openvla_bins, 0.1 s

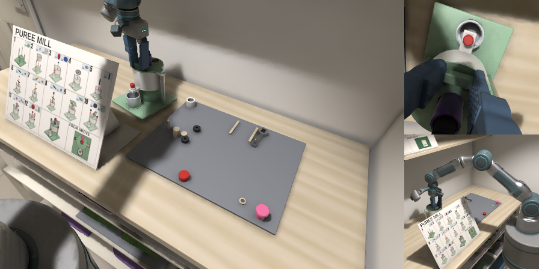R -229 -245 819, -6 73 68, -79 -45 41, 31. Base. Camera 546, 6 -73 -68

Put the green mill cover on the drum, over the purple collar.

128 128 128 128 128 128 129 128 128 128
